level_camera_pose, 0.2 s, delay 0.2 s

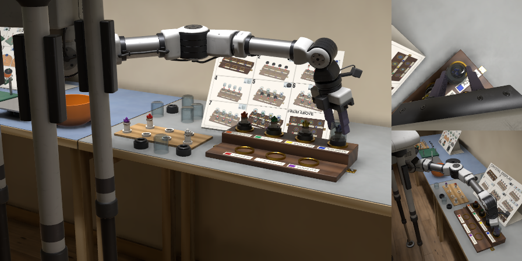R 394 456 1517, 30 94 17, 51 -1 -86, 43. Base. Camera 1355, 0 29 96, 100 0 0
R598614629530594517551499414043 B500500500

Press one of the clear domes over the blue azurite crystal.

R598615629530594517550499414067
